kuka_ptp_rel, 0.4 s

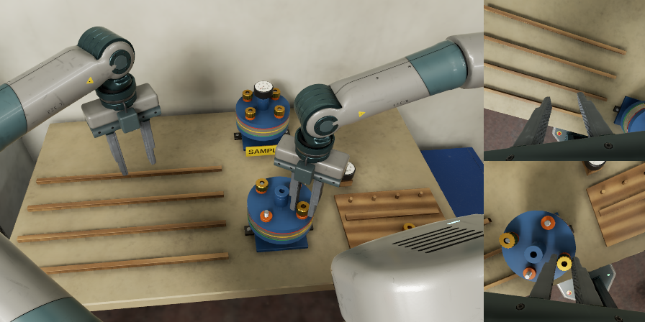R joints 116 21 -106 118 -71 74 -53, 470 -35 987, 0 0 -100, -59 -81 0, 28. L joints 115 49 -100 101 -72 95 -107, 585 297 1062, 0 0 -100, 36 -93 0, 50. Torso joints 641. Camera -33 176 1688, 68 -11 -73, -17 -99 -1

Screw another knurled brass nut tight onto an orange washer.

R: PTP_REL {A1 4.91, A2 -1.66, A3 -5.80, A4 0.02, A5 3.23, A6 -5.60, A7 43.32}
R: GRIP(13.7)
L: PTP_REL {A1 0.07, A2 -0.06, A3 0.03, A4 -0.11, A5 0.07, A6 0.10, A7 -0.04}
L: GRIP(50.2)
SET_torso({t1 -1.1})
